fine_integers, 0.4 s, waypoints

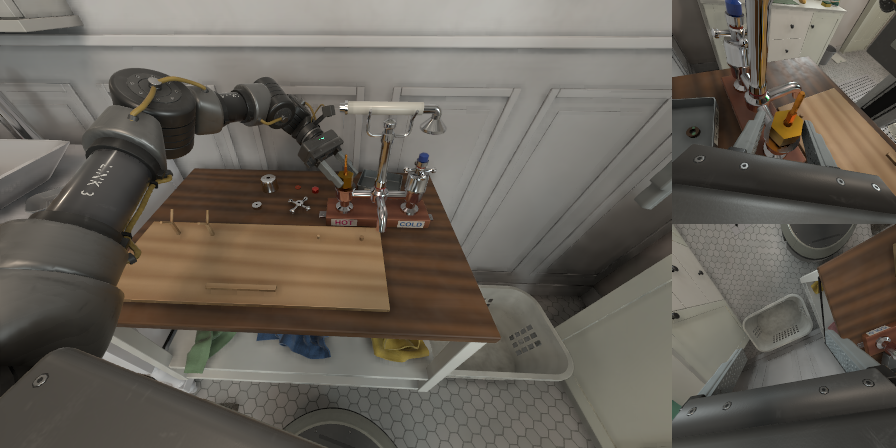R 473 -361 270, 0 0 -100, 0 100 0, 110. L 626 138 128, -34 -78 -53, -92 40 0, 51. Base. Head 16 44. Camera 130 21 458, 69 20 -70, 27 -96 0
47280,-36125,27044,5,31390,64,11000,62608,13792,12843,12119,-18414,6682,5065,0,0,0,2786,7711

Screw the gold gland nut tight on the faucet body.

47173,-35980,27104,5,31381,45,11000,62425,13891,12844,18740,-14011,10295,5065,1,0,1,2781,7709
